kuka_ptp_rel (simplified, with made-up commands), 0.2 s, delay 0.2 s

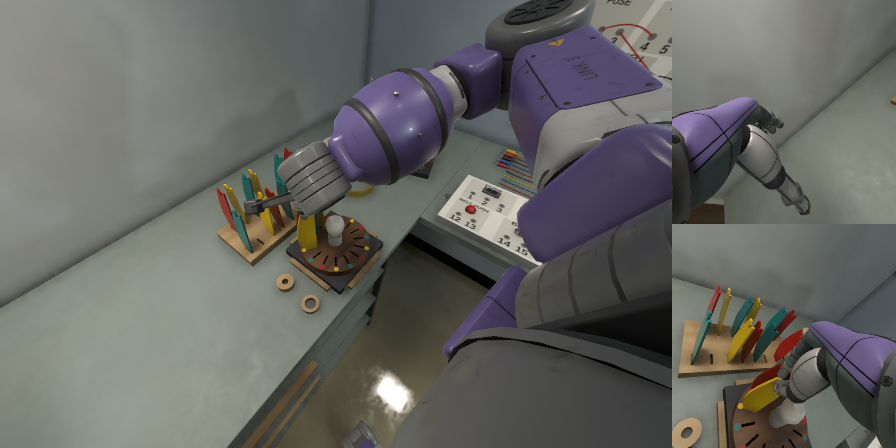R joints 119 59 -121 135 36 -86 114, 433 -236 175, 10 -6 -99, 87 -47 12, 0, tips 15 37 124, 16 55 126, 6 45 63, -10 43 56. L joints 101 65 -46 119 76 -100 45, 448 271 412, 0 0 -100, -100 0 0, 96, tips 15 12 123, 21 -106 124, 4 -106 125, -13 -107 122. Torso joints 487. Base. Head -41 49. Camera 115 -51 556, 49 -42 -76, -65 -76 0

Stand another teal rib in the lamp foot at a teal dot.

R: PTP_REL {A1 1.36, A2 -4.14, A3 2.08, A4 -6.16, A5 5.56, A6 -1.08, A7 4.46}
R: GRIP(1.8)
R: SET_index({index_x 0.3, index_y 2.0, index_z -0.1})
R: SET_middle({middle_x 0.0, middle_y -2.0, middle_z 6.1})
R: SET_ring({ring_x 0.0, ring_y -0.6, ring_z 5.0})
L: PTP_REL {A1 -0.05, A2 0.00, A3 -0.02, A4 -0.06, A5 -0.03, A6 0.06, A7 -0.05}
